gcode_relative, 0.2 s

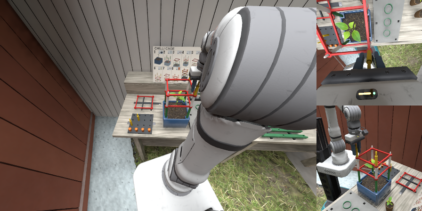R 355 -205 373, -1 1 -100, -33 -94 0, 31. Base. Head -18 48. Camera -1 126 735, 64 -21 -74, -31 -95 0

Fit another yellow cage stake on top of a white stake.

G91 G1 X0.0 Y0.1 Z13.8
